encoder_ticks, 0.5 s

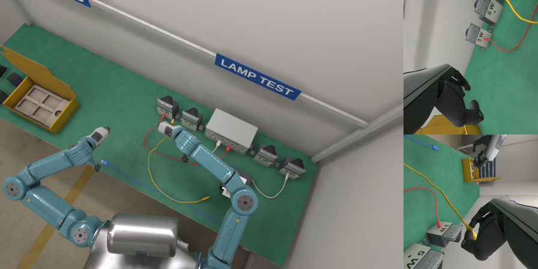R joints 134 11 -88 80 90 -50 -27, 652 91 240, 64 4 -77, -2 100 3, 1, tips 18 36 106, 19 58 107, 7 45 63. L joints 129 79 -74 130 75 -94 22, 506 375 191, 12 42 -90, -96 27 0, 15, tips 17 -26 106, 17 -68 107, 6 -43 74. Torso joints 88. Base. Camera 251 -105 1289, 36 5 -93, 31 -95 6
3569,2173,1049,2956,3076,1481,1736,1,18,36,106,19,58,107,7,45,63,3515,2950,1207,3529,2897,981,2302,15,17,-26,106,17,-68,107,6,-43,74,88,0,0,2048

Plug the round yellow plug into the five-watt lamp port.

3514,2158,1019,2842,3134,1434,1728,0,18,39,105,19,55,106,7,45,63,3514,2950,1206,3530,2896,982,2302,16,17,-26,106,17,-68,107,6,-43,74,88,0,0,2048
